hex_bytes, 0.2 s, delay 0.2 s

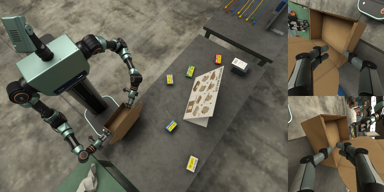R -336 1190 225, 55 41 73, 39 -90 22, 11, tips 0 -17 145, 12 8 144, -12 15 146. L -181 1174 439, -28 73 -62, 27 68 68, 38, tips 0 29 145, 12 -27 146, -12 -27 147. Base. Camera 2093, -5 91 40, 100 6 0

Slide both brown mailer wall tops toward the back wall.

82F8448A675B864CB4D8C80080080080080D8038008008007F77E58769239F7320B02800800800800800800800800800800800800
